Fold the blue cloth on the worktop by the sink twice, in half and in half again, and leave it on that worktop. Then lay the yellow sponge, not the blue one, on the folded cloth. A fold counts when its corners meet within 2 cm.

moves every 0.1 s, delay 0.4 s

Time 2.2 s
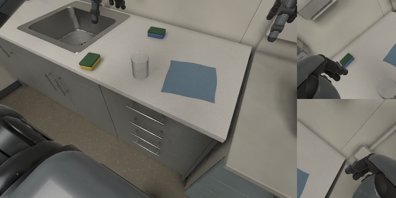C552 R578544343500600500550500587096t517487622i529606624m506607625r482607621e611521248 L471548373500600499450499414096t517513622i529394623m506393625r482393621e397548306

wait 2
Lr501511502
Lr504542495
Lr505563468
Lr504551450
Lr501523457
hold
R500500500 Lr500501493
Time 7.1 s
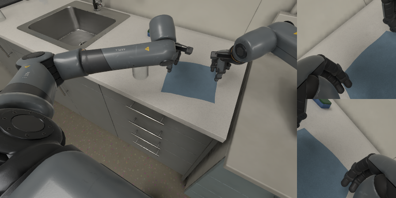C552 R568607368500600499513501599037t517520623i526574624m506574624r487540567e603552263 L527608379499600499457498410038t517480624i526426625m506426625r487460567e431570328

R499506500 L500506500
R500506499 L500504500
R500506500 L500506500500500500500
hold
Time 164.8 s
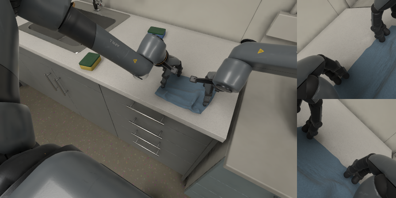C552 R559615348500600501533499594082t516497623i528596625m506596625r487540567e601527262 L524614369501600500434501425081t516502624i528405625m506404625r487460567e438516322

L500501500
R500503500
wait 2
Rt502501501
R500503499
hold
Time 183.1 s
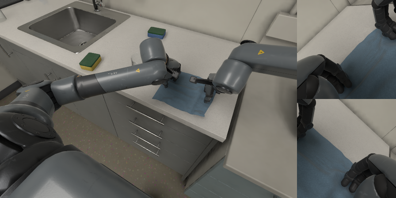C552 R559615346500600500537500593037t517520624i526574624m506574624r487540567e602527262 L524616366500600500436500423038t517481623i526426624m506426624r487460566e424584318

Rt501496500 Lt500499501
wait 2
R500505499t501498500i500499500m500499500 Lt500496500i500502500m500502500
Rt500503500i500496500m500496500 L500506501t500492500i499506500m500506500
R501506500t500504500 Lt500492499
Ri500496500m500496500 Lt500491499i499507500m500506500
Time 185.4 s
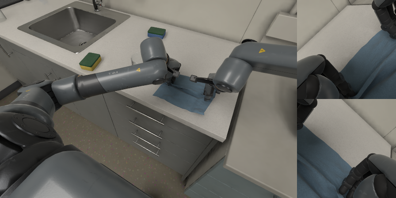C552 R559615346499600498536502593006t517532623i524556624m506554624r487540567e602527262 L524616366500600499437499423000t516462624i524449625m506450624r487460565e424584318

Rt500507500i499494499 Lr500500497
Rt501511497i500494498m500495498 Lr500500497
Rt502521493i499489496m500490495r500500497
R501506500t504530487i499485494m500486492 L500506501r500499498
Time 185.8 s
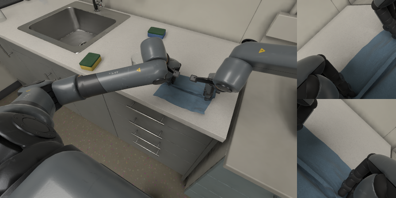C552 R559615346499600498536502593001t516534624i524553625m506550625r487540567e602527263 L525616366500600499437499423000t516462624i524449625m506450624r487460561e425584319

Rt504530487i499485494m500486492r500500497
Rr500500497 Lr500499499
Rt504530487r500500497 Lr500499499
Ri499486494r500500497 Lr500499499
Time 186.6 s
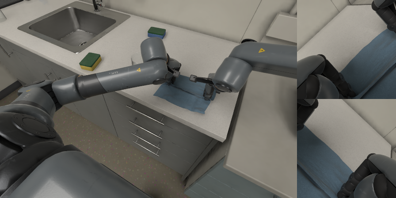C552 R559615346499600498536502593000t516536624i524549624m506548625r487540561e602527263 L525616366500600499437499423000t516462624i524449625m506450624r487458557e425584319

R500471503 L501472502500500501500
R500461502t505530487r500501499 L502461501
R502459505501500499500 L503458505501500500500
R503462512502500499500r500501499 L505462511502500499500
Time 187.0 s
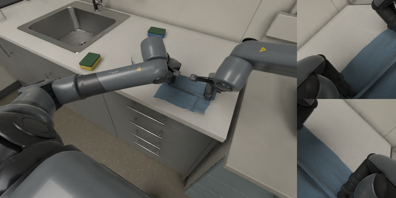C552 R559613346499600497536503593000t516537624i524548624m506548625r487541558e602525261 L524614365499600498437498423000t516462623i524449625m506450624r486457556e425583318

R507472520504500499500 L508472519503500498500
R509483525505500498500 L510483525504500497500
R509491524505500498500 L509490524505500496500
R507494519505500498500 L507494519504500497500
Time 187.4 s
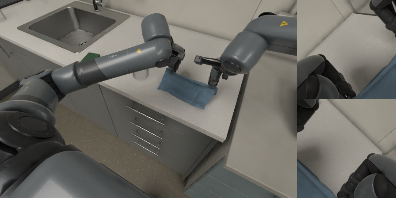C552 R560595349500600499537501593000t516537624i524548624m506548625r486542557e602519259 L526597369499600500437499423000t516462623i524449625m506450624r486457556e429578324

R504497510 L504496510
L501498503501500499500
hold
hold
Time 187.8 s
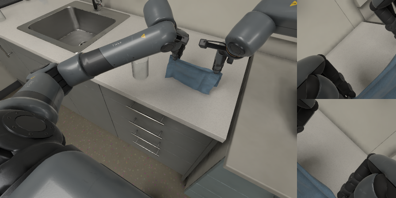C552 R563590359503600506536493593000t516537624i524548624m506548625r486543556e600519260 L530591378504600505437507423000t516462623i524449625m506450624r486457556e433576326

R500500500
hold
hold
hold
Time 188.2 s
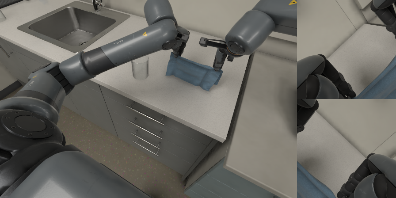C552 R564590360503600507536492593000t516537624i524548624m506548625r486543556e600519261 L530591379505600506437508423000t516462623i524449625m506450624r486457556e433576327

hold
hold
hold
hold
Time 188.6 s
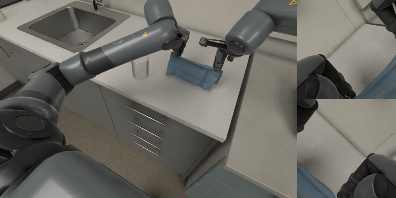C552 R564590360503600507536492593000t516537624i524548624m506548625r486543556e600519261 L530591379505600506437508423000t516462623i524449625m506450624r486457556e433576327

hold
hold
hold
hold
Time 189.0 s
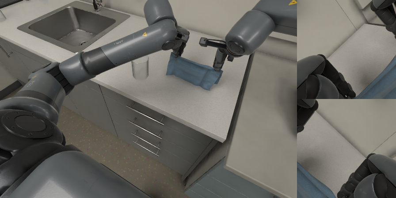C552 R564590360503600507536492593000t516537624i524548624m506548625r486543556e600519261 L530591379505600506437508423000t516462623i524449625m506450624r486457556e433576327

hold
R499499499501500500500 L499500499501500499500
R496498493505500498500 L496499493504500497500
R492497487509500497500 L492497487507500494500
R487499480512500495500 L488500480510500491500
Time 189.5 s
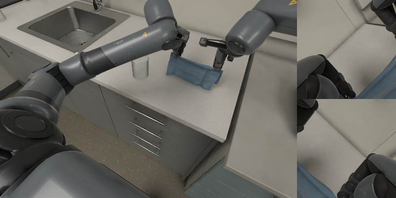C552 R564590360503600507536492593000t516537624i524548624m506548625r486543556e600519261 L530591379505600506437508423000t516462623i524449625m506450624r486457556e433576327

R485504475515500494500 L485505475513500490500
R483512473515500494500 L484513473512500490500
R484519473512500495500 L485519472510500491500e468517462
R484523474510500496500 L485523473509500493500
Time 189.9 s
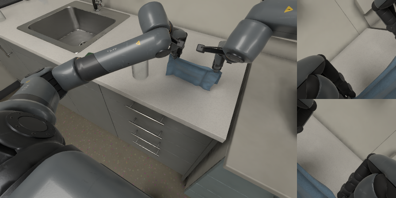C552 R561589355508598519536479591000t516536624i524548624m506547625r486543556e601515258 L527590375513598516438521424000t516462623i524450625m506450624r486457556e425579321

R485524474508500497500e493509512 L485524474507501495500
R485525474506500498500 L486525475505500496500
R485524476504500498500 L486525475503500497500
R487523478503500498500 L487523477502500498500
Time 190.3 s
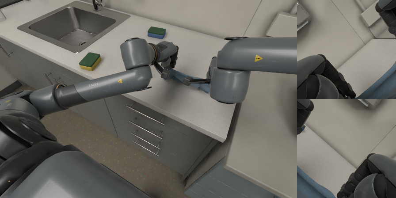C552 R554596344515591538533459585000t516536624i524548624m506547625r486543556e600516259 L521597363526591532443541429000t516462623i524450625m506450624r486457556e411587304

R488520480503500499500 L489520480502500499500
R491516483 L491517485502500499500
R493512488501500499500 L493513489
R496507494 L496507494
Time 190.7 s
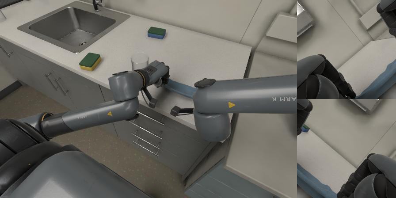C552 R548607334517588545532452582000t516536624i524548624m506547625r486543556e597522265 L515608353531588537445548432000t516462624i524450625m506450624r486457556e404593286

L499502498
hold
hold
Li499516493
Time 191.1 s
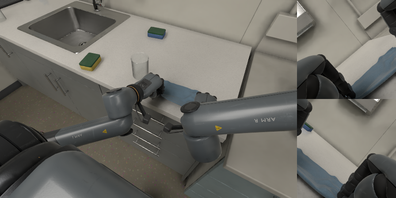C552 R545612328518586547531450581000t516536624i524548624m506547625r486543556e595526268 L512614347531586539445550433000t516462624i524450625m506450624r486457556e401595277

Rt504523491i499493497m500494495r500500502 Lt503479492i499510496m500506496r500501502
Rt502506497i501507501m500507499r500498506 Lt502496497i500496500m500494499r500502506
Rt501493499i502516501m500514500r500497507 Lt501509500i501490499m500486500r500501506
Rt501490500i502518501m500518501r500499505 Lt501512500i501485500m500484501r500501506
Rt501488501i501515499r500500505 Lt500513501i501486500r500501505
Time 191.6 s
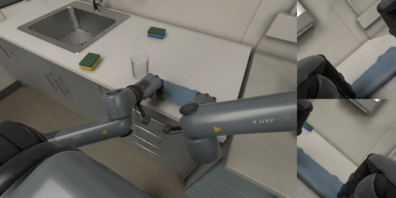C552 R545612328518587547531450581000t516536624i524548624m506547624r486543557e595526268 L512613347531587539445550433000t516462624i524450625m506450624r486458557e401595277

Rt500495500i501507499m500506500r500500504 Lt500506501i501492501m500496501r500501504
Lt500501500i500498500
hold
Lt500499500
